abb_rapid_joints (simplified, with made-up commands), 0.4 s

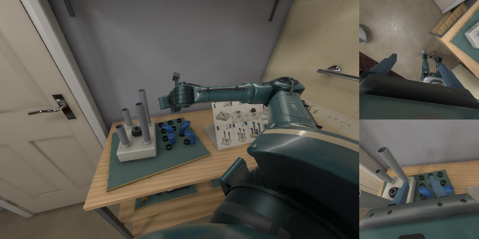R joints 101 74 -99 128 36 -74 -100, 513 -347 279, 80 -26 -53, -30 -95 2, 53. L joints -23 143 40 73 136 -106 19, 435 323 496, 0 0 -100, 0 -100 0, 110. Torso joints 464. Base. Head -41 36. Camera 96 -58 547, 61 -53 -58, -66 -75 0
T_ROB_R: MoveAbsJ [100.5,74.3,-99.0,128.2,36.3,-74.3,-100.3], v10, fine, tool0;
T_ROB_R: g_MoveTo 53.3;
T_ROB_L: MoveAbsJ [-22.5,143.1,40.1,73.2,135.8,-105.9,19.5], v10, fine, tool0;
T_ROB_L: g_MoveTo 110.0;
Set_torso [464.5];
Set_base [0.0,0.0,0.0];
Set_head [-41.0,35.7];

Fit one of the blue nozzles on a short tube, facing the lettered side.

T_ROB_R: MoveAbsJ [86.0,77.9,-106.6,133.4,9.9,-80.0,-80.1], v300, fine, tool0;
